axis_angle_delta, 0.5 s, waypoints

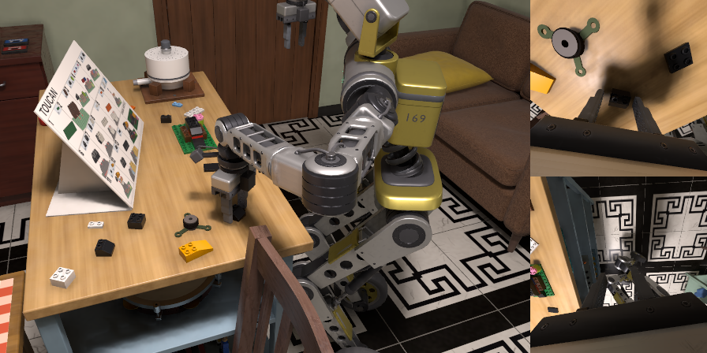R 270 -300 1026, 0 0 -100, -76 -65 0, 42. L 321 310 838, -1 0 -100, -33 -95 0, 52. Base. Camera 127 1110 1509, 13 -81 -57, -98 -17 2

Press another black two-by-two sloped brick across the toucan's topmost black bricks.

right position: 0.0 0.0 0.0
left position: 0.0 0.0 0.0; rotation: -0.41 -0.91 0.06 0.5; gripper: 1.9
base: 0.0 0.0 0.0
